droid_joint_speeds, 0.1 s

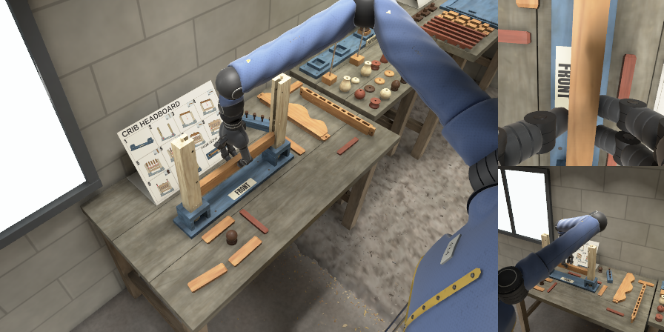R joints 112 41 -128 98 -70 10 164, 792 -360 860, -1 -9 -100, 94 -35 2, 18, tips 0 -20 175, 15 20 178, -15 20 177. Torso joints 638. Base. Camera 366 513 1889, 27 -62 -74, -91 -40 1

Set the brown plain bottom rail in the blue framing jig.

[-0.04, 0.00, 0.00, -0.02, 0.02, -0.02, -0.01, 0.98, 0.000, 0.000, 0.000, 0.000, 0.000, 0.000, 0.000, 0.000, 0.000, 0.000, 0.000, 0.000, 0.00]
